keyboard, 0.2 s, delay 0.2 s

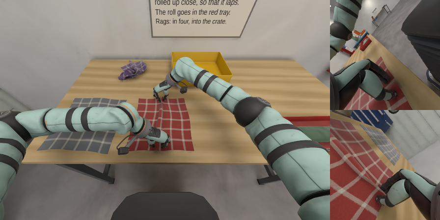R -23 455 424, -3 100 0, -100 -3 0, 8, tips 12 23 104, 17 42 105, 3 44 105. L -18 455 178, 3 100 0, -100 3 0, 24, tips 12 -11 104, 17 -48 106, 4 -47 105. Base. Head 0 42. Camera 468, 0 79 61, 100 0 0

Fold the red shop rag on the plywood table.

R> x8 thumb 1 9 -3 index -1 -5 -2 middle 0 -2 -2 L> x10 index 0 3 -2 middle 0 4 -1
